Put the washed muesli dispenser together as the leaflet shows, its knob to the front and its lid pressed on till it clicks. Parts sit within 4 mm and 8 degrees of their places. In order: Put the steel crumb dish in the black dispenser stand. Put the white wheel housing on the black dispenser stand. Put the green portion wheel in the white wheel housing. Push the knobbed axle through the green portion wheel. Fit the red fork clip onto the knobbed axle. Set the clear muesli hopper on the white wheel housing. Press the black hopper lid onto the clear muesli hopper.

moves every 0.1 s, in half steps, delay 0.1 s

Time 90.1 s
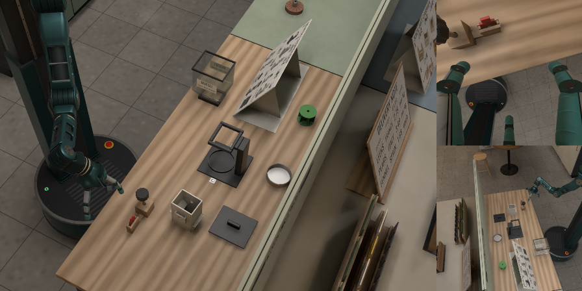C555 R415900479504599488405500470148t500416653i573542653m427542653e386851545

hold
R503492503496498500500t500506500i495497500m505497500
R510478505487494499500t500512500i490494500m510494500
R519458510474490499500i490494500m510494500
R529438515461484499500t500509500i491495500m509495500
R534426517453480500500t500506500i491495500m509495500
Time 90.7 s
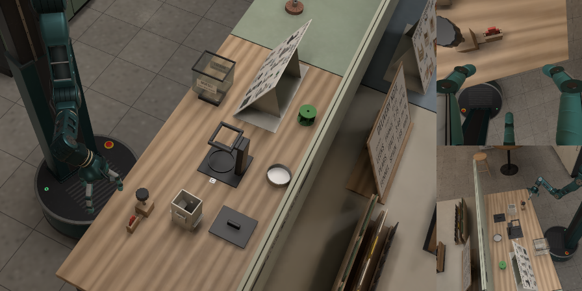C555 R418893480506596474407496464128t500427653i563536653m437536653e386853550

R537418518449478500500t500505500i491495500m509495500
R539418518448478498500t500505500i491495500m509495500
R535424515450478497500t500507500i491495500m509495500
R528438511461482498500t500508500i490495500m510495500
R518456508474488499500t500508500i490494500m510494500
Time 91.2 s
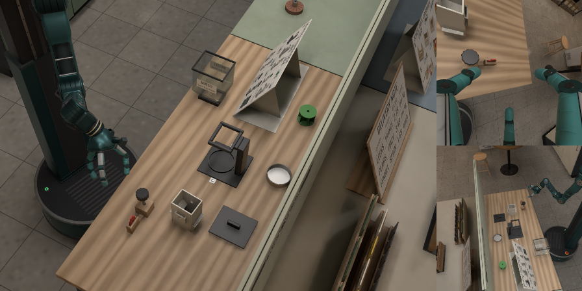C555 R428871483516574435415477452103t500437653i550529653m450529653e387859565

R512476504485494499500t500508500i490494500m510494500
Rt500508500i490494500m510494500
R500498500498498501500t500508500i490494500m510494500
Rt500508500i489494500m511494500
R500500500t500511500i489494500m511494500
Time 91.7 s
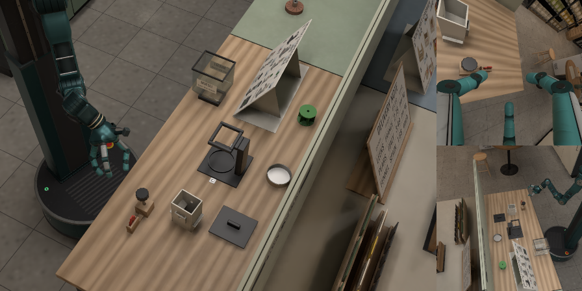C555 R430866484520567429417472451072t500449653i536521653m464521653e387860568

Rt500512500i490494500m510494500
Rt500512500i495497500m505497500
Rt500513500i497498500m503498500
Rt500503499i496498499m504498499
Rt500511496i484491493m516491493 B500500503
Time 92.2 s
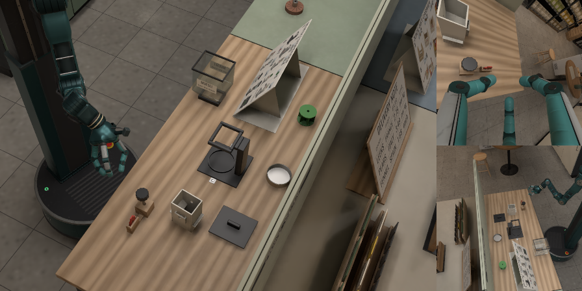C555 R430866484520567429417472451045t500467653i526515653m475515653e387860568

Rt500504500i499500500m501500500 B500500510
Rt500508498i493496497m507496497 B500500519
R500500500t500500502i508505503m492505503 B500500528
R503500501 B500500536
B500500544
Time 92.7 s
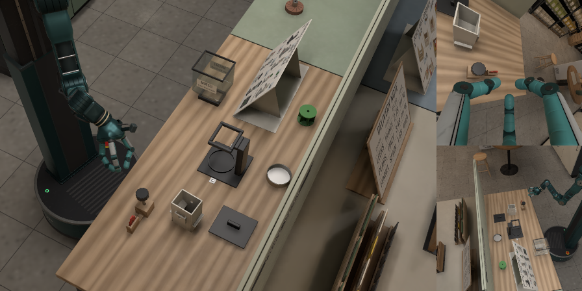C555 R437866488524567430421472446032t500473652i520511651m480511651e388860569

B500500550
B500500557
B500500564
R500500502 B500500569
B500500572
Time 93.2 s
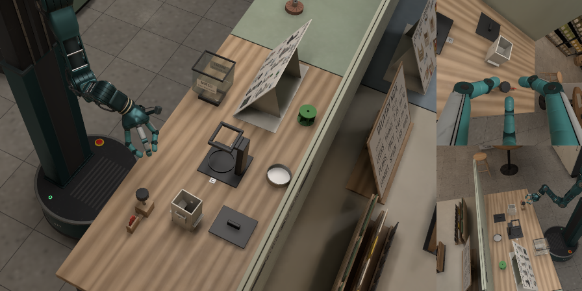C555 R463866510541567438436472428040t500472653i524514652m476514652e397860576

B500500576
B500500579
B500500580
B500500581
B500500581
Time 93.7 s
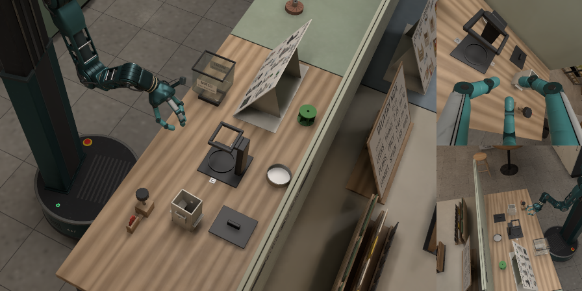C555 R485866539556567451458472414040t500472653i524514652m476514652e402860585

B500500580
B500500577
B500500573
R500500500 B500500569
B500500564
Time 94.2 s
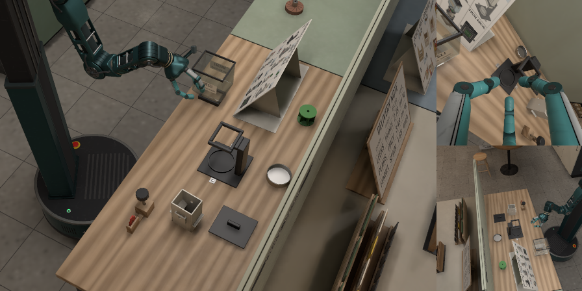C555 R499866581568567471487472405040t500472653i524514652m476514652e407860599

B500500559
B500500552
B500500545
R500500497 B500500537
B500500529
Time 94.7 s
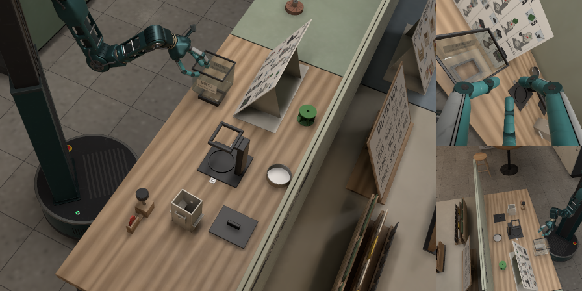C555 R501866607572567484505472404040t500472653i524514652m476514652e407860607

B500500520
B500500511
R500500497 B501500502
B506500491
B514500480
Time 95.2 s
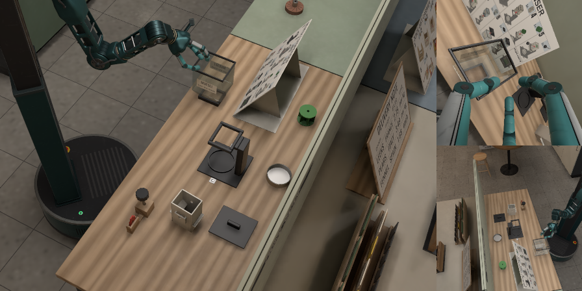C555 R501866611573567487509472404040t500472653i524514652m476514652e407860608

R504502501 B523499468
B530499458
R508504499 B537498450
B543498442
B548497434
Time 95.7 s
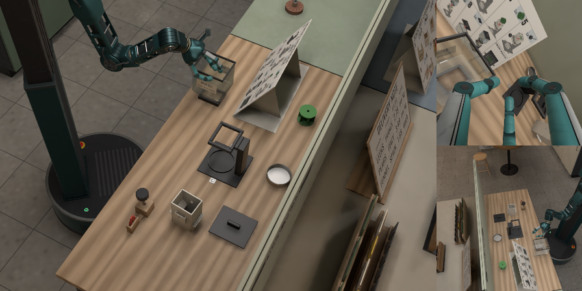C555 R518866592570567475492472404040t500472653i524514652m476514652e425860606

R501500498 B552497429
R501500498500502500500 B555496425
B556496423
B556496424
R499500497 B556496425
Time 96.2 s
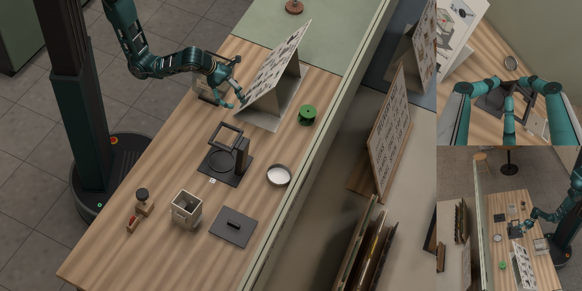C555 R538866555559567455464472411040t500472653i524514652m476514652e452860595

B554496428
B550497433
B545497439
B540497446
B534498455
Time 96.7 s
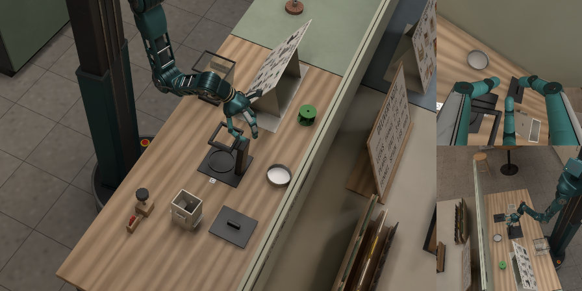C555 R546866519546567442443472423040t500472653i524514652m476514652e473860579

B526498467
R498498502 B518499477
B510499488
R498496506
R498498506500498500500
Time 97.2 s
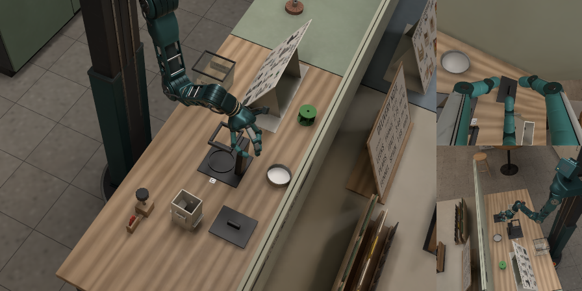C555 R548866508541567439437472427040t500472653i524514652m476514652e479860573

hold
hold
hold
R502500498
hold
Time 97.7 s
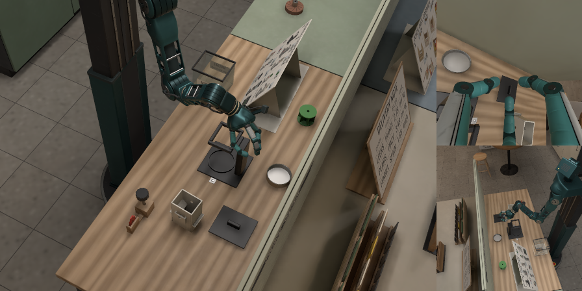C555 R547866508542567439438472427040t500472653i524514652m476514652e479860573

hold
R512498510498494502500 B500500500
R529496521496486506500
R551494535494478512500
R567498546492468516500
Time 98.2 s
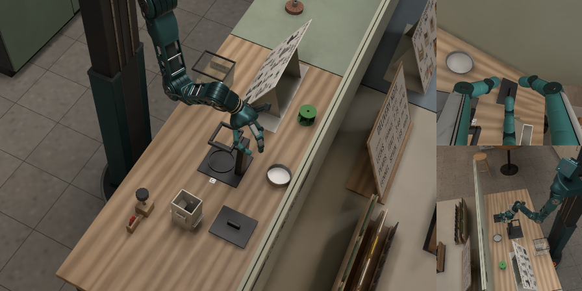C555 R553865513544568441447467422040t500472653i524514652m476514652e483859572

R573516550490460518500
R571540548488458520500
R557566539488458520500
R541582529490460518500
R533592523492462516500
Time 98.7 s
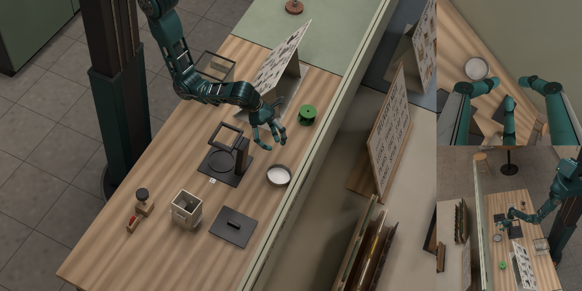C555 R571879524552571453487452413040t500472653i524514652m476514652e490857572

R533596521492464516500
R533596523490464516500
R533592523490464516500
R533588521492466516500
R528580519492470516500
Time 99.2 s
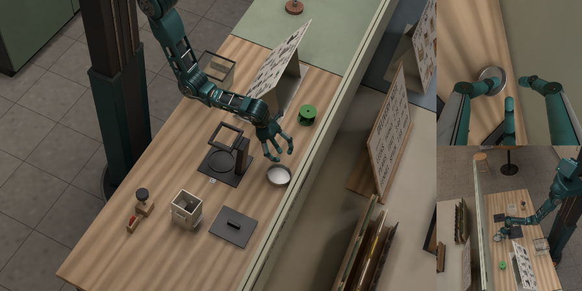C555 R580905531554576465524446419040t500472653i524514652m476514652e497855572

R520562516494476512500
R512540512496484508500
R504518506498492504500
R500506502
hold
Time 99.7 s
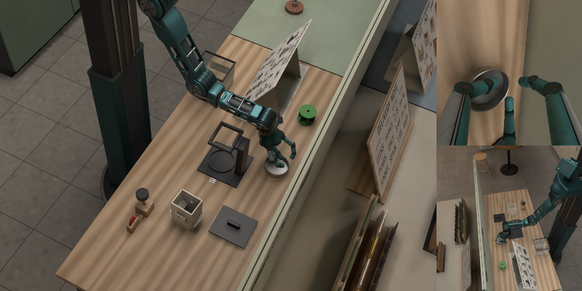C555 R583915534554579469538445425040t500472653i524514652m476514652e502852571

hold
hold
R496490510500492500500
R491484524500484500500
R483488544500476500500
R479498559500472500500
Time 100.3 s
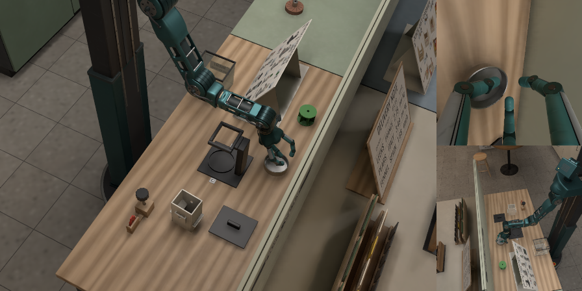C555 R582913536555579472542445428040t500472653i524514652m476514652e500853572

R481510550500476500500
R489516532500482500500
R494512514502488502500
R498506504
R500500500500500500500
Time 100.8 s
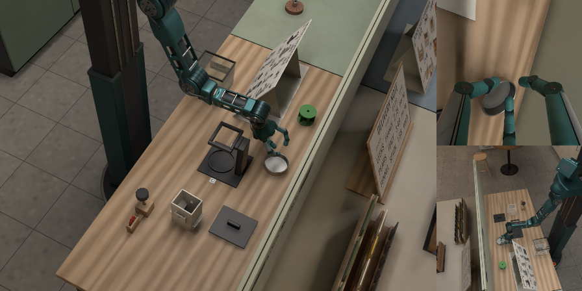C555 R578915547559579484556446437040t500472653i524514652m476514652e495856576

hold
hold
R500500500
hold
hold
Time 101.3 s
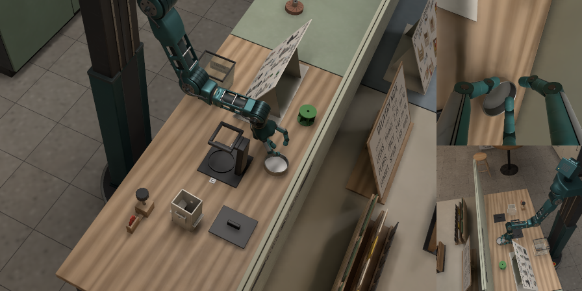C555 R578915547559579484556445437040t500472653i524514652m476514652e495856576

R500510500t500503500i498499500m502499500
R500522500t500505500i496498500m504498500
R500528500t500505500
R502528500t500505500i496498500m504498500
R502526502t500505500i496498500m504498500
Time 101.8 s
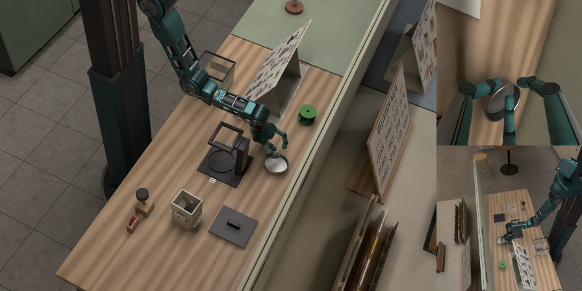C555 R578921547559579484556446437031t500477653i521512652m479512652e496856575

R500524502t500505500i496498500m504498500
Rt500505500i496498500m504498500
Rt500505500i496498500m504498500
R500500500t500505500i496498500m504498500
Rt500505500i496497500m504497500
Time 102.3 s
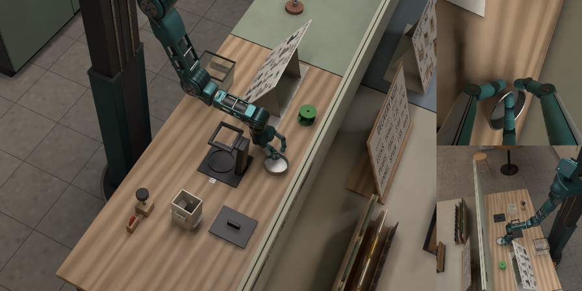C555 R578924547559579484556445437019t500484653i516509653m484509653e496856575

Rt500505500i496497500m504497500
Rt500505500i496497500m504497500
Rt500505500i495497500m505497500
Rt500505500i495497500m505497500
Rt500500499i495497500m500500499
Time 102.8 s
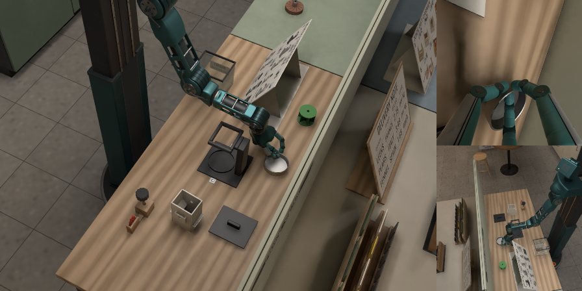C555 R578924548559579484556446437006t500491653i510506653m489507653e496856575

Ri495497500m500500499
Rt500508496i492496495m510494494
Rt500522489i478488483m526485483
R500498500t500532479i467481467m538478467
R500486500t500533475i464479462m540477461
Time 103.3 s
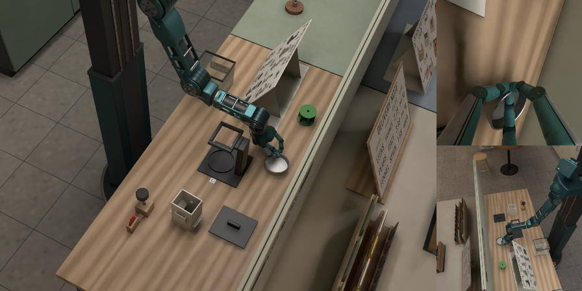C555 R578924547559579484556446437000t500493652i506503652m491505652e496856575

R500472500
R500460498498498498500i465480463
R500452496496498496500m538478462
R502444490494498492500
R506434482490496488500
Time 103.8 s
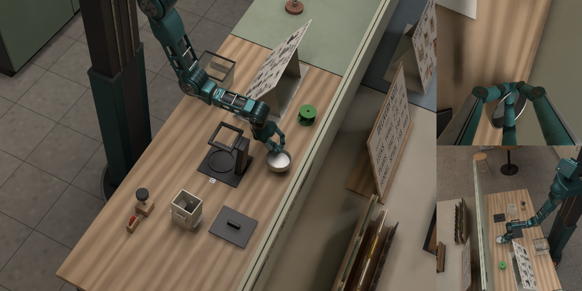C555 R579912546562576483555442439000t500494652i505503651m491505652e494857576

R507422476484496482500
R507414474482494480500
R503412470479494478500
R497414466479494478500
R483416464482494480500
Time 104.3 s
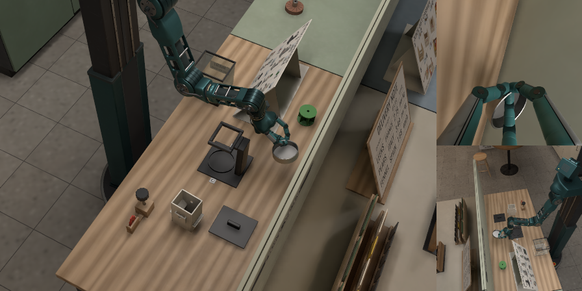C555 R580889538576560475545424454000t500494652i505503651m491505652e490858577

R473418465484496480500
R469424469484496480500
R467434475484494482500
R476450483488496486500
R484466488492498490500
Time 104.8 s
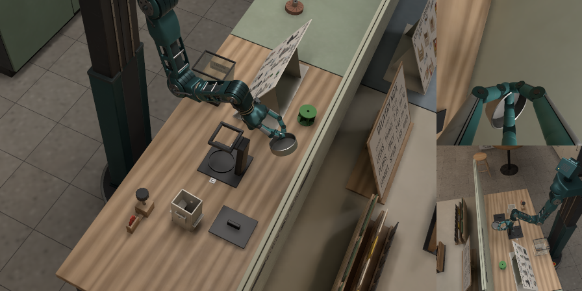C555 R573870531585544472534412466000t500494652i505503651m491505652e484860577

R494484494
hold
R500498500498500500500
R500498500
hold
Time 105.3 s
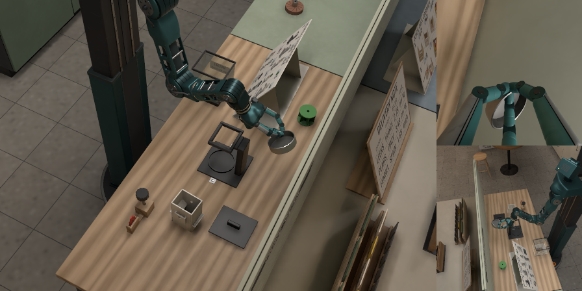C555 R572867530586541471532410469000t500494652i505503651m491505652e483860577

R500500500 B499500500
B492500500
B479500500
B465500499
B454500498
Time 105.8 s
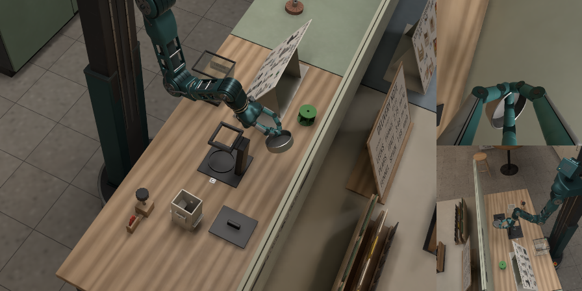C555 R568868532586542471533411469000t500494652i505503651m491505652e479860579

B446500497
B442500497
B443500498
B449500499
B458500499
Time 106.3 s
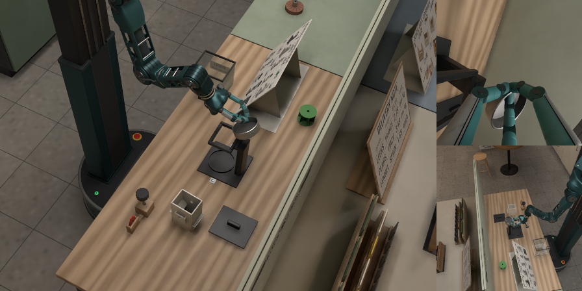C555 R539867545586541471532410469000t500494652i505503651m491505652e453860591

B470500499
B484500499
hold
hold
hold
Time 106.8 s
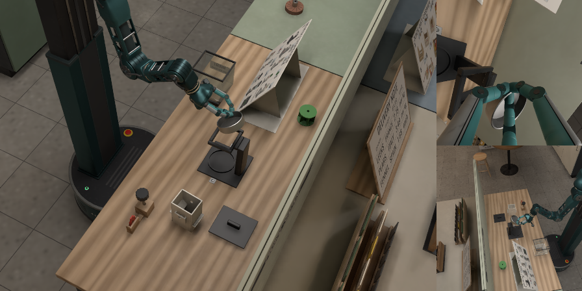C555 R528867549586541470532410469000t500494652i505503651m491505652e440860597

hold
hold
hold
hold
hold
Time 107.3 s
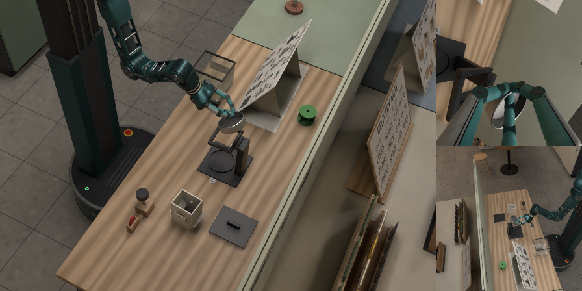C555 R529867549586541470532410469000t500494652i505503651m491505652e441860597

hold
R498500502
R484504508
R469512519500502500500
R447522532502504502500
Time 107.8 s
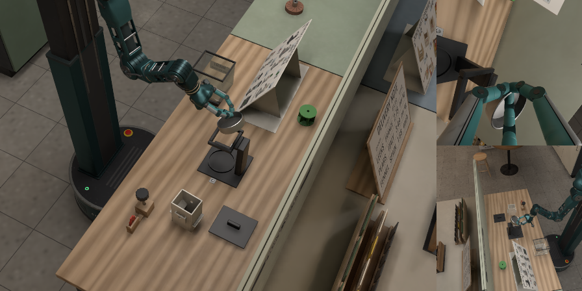C555 R526869551586541470532411469000t500494652i505503651m491505652e437861599

R429530540504504504500
R419536546504504506500
R416538551506504508500
R413540547508508510500
R421546538510508512500
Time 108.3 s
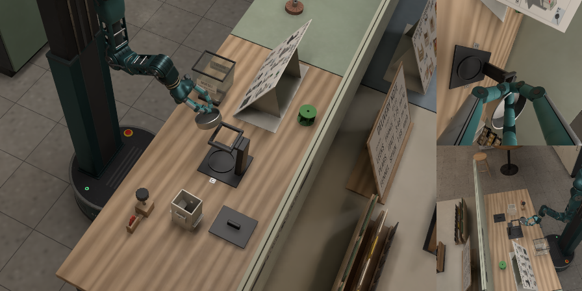C555 R506877562582547469535414463000t500494652i505503651m491505652e423864612

R456564515512506514500
R496582492517504518500
R529592481519498521500
R549592480521494521500
R553588480521494523500
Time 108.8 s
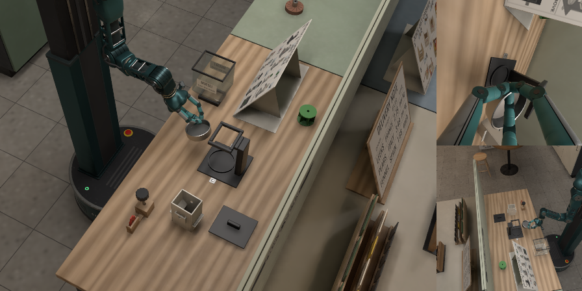C555 R502899563573564475547427451000t500494652i505503651m491505652e420863615

R553582480521494523500
R551566476517494519500
R547546471510496514500
R547528467506498508500
R545514465
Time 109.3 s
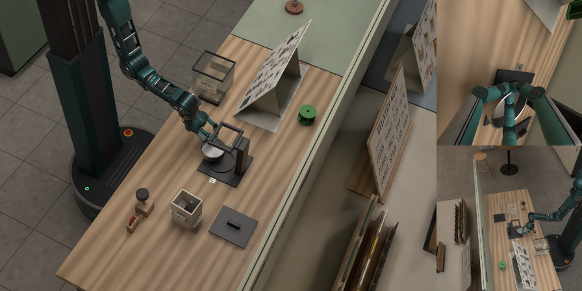C555 R517918556562578489560444443000t500494652i505503651m491505652e442859595

R539506469500500502500
R529504475500500502500
R516502486
hold
R500498500
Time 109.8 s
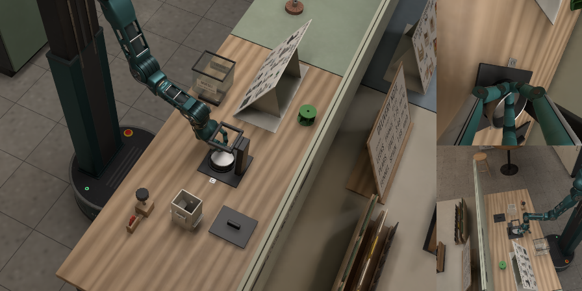C555 R524919550561579490561445443000t500494652i505503651m491505652e450856589

hold
hold
R498506500496500500500
R496512500494500500500
R496514500
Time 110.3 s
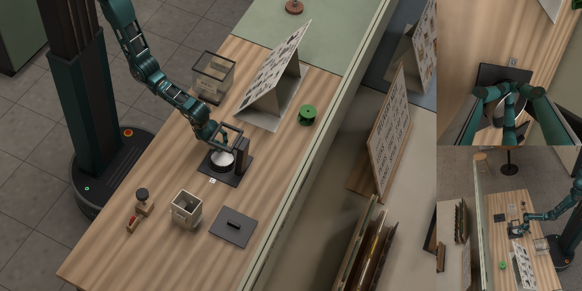C555 R524920550561578488561444444000t500494652i505503651m491505652e450856589

R498512500498500500500
R498508500
R500502500
hold
hold
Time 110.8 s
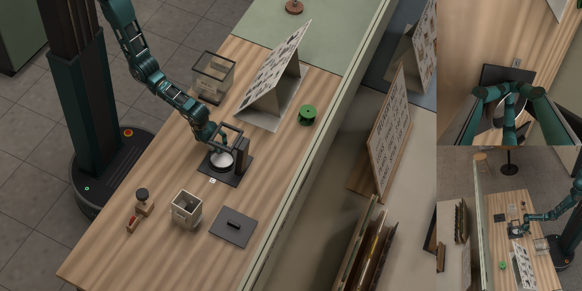C555 R524922550561578487561443445000t500494652i505503651m491505652e449856589

Rt500516488i479488482m525486480
Rt500488501i510506501m491505499
hold
Rm491505499
Rt500487503i508504502m491505501
Rt500484504i503502501m498501501
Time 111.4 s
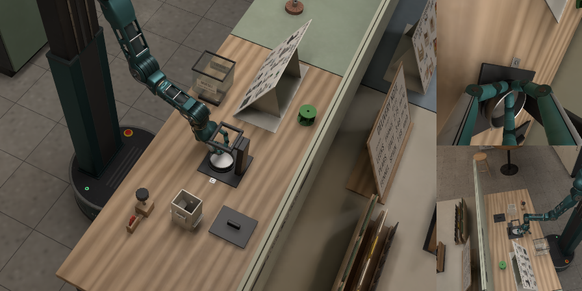C555 R524922550561578487561443445015t500488651i514508652m483510651e449856589

Rt500481504m502499501
Rt500479505
Rt500480506
Rt500482507i499500500m502499500
Rt500485508
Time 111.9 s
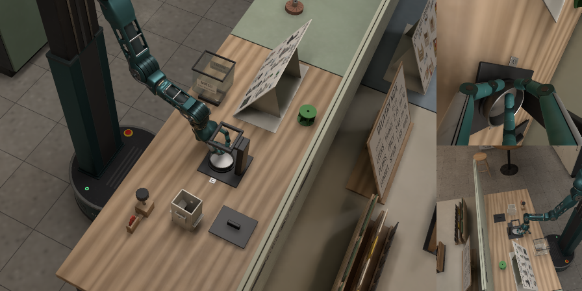C555 R524921549562578486560442445021t500481651i516509653m484509652e449856589

Rt500489507
R496512506t500496502i504502500m496502501
R498500504t500488499i509505500m491505501
R496486506t500480499i513508500m487508501
R486474512t500485498
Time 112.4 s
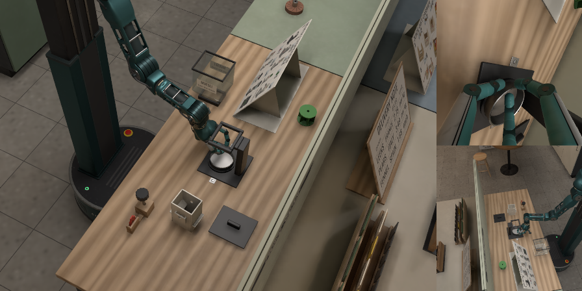C555 R523920550561578487561443445031t500475653i520512653m480512653e449857590

R467474525t500494500
R441480534498504498500t500501500
R423484530496508496500
R416482503496516494500
R419478468494524494500
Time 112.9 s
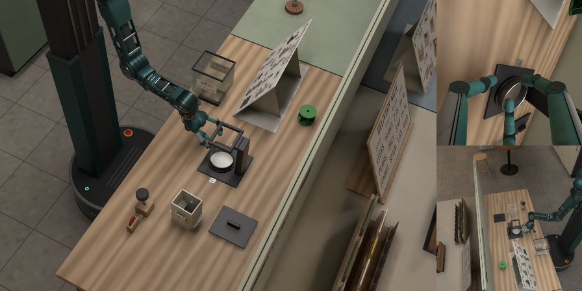C555 R509914556561577483558441443050t500466652i529517653m471517653e434862601

R430476444492528494500
R440474432492528494500
R454470421492526494500
R467468415492524494500
R477468411492520496500
